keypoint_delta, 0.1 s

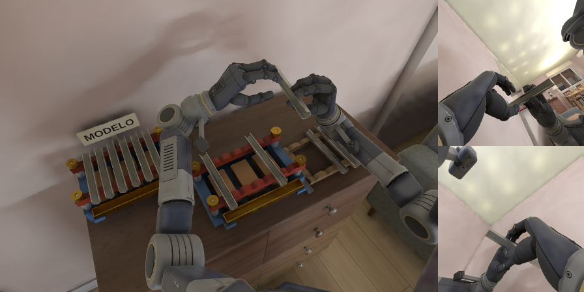R 141 407 458, -91 -31 -26, 30 -95 9, 15, tips 16 31 124, 24 61 125, 7 61 125, -10 42 56, -22 42 51. L 90 396 485, 93 26 25, -25 97 -8, 29, tips 15 -25 124, 23 -68 126, 7 -69 125, -10 -40 66, -21 -39 60. Base. Camera 1588, -5 78 62, 100 7 0

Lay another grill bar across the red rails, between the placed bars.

R500500500505486502496514499t501518494i498491497m499491496r500499500l500500501 L511504504503495497500504498t500500500i500500500m500500501r500500500l500500500 B500500500
